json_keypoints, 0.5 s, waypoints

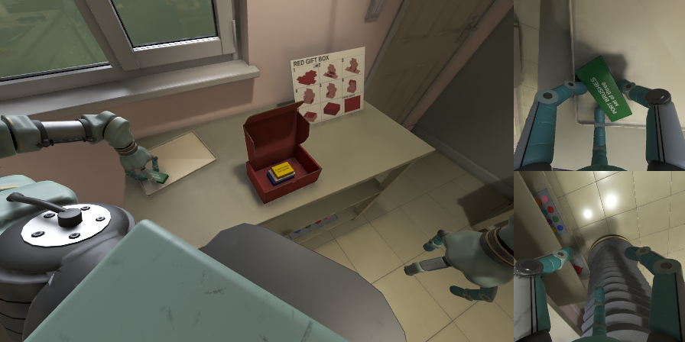R 349 -279 129, 0 0 -100, -100 -5 0, 85, tips 0 -51 147, 44 25 146, -43 25 146. L 274 601 21, 0 0 -100, 98 19 0, 48, tips 0 38 149, 26 -14 146, -25 -14 146. Base. Head 27 52. Camera 91 36 595, 55 29 -79, 46 -89 0
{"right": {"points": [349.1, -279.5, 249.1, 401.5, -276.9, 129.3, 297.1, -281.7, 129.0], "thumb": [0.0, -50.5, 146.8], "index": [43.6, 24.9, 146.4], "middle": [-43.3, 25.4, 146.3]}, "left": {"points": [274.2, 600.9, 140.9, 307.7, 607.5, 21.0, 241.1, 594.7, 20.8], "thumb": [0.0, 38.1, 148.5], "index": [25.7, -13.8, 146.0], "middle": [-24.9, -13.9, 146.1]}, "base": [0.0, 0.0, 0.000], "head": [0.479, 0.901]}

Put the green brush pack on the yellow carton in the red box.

{"right": {"points": [349.0, -279.3, 249.2, 401.6, -276.7, 129.3, 296.9, -281.5, 129.1], "thumb": [0.0, -50.6, 146.8], "index": [43.8, 24.8, 146.3], "middle": [-43.6, 25.7, 146.7]}, "left": {"points": [271.8, 589.3, 192.3, 298.2, 594.4, 72.4, 245.9, 584.4, 72.3], "thumb": [0.0, 31.4, 147.5], "index": [25.6, -10.3, 145.8], "middle": [-24.8, -10.4, 145.8]}, "base": [0.1, -0.2, 0.000]}
